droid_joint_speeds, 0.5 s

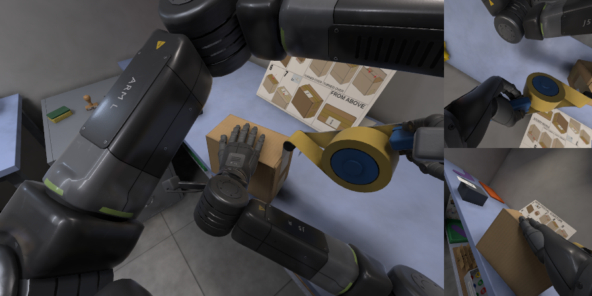R joints 62 -17 -81 96 -7 -91 69, 409 258 888, 43 18 -88, 82 33 47, 29, tips 52 104 74, 27 143 97, 4 153 102, -18 145 97, -40 123 85. L joints 122 6 -86 98 85 -96 -38, 460 -22 1078, 73 49 -47, 11 60 79, 16, tips 12 -29 124, 23 -60 126, 5 -60 126, -13 -53 121, -28 -54 109. Torso joints 216. Base. Head 37 39. Camera 118 51 1305, 54 47 -70, 60 -80 -7

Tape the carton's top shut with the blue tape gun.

[-0.01, 0.00, 0.00, 0.00, 0.00, 0.01, 0.00, 0.86, 0.000, 0.000, 0.000, 0.000, 0.000, 0.000, 0.000, 0.000, 0.000, -0.001, 0.000, 0.002, 0.000, 0.000, 0.000, -0.15, 0.68, 0.49, 0.36, 0.08, 0.31, 0.03, 0.99, 0.006, 0.000, 0.002, 0.000, 0.000, 0.000, 0.000, 0.000, 0.000, 0.000, 0.000, 0.000, 0.000, 0.000, 0.000, 0.002, 0.000, 0.000, 0.000, 0.00, 0.00]
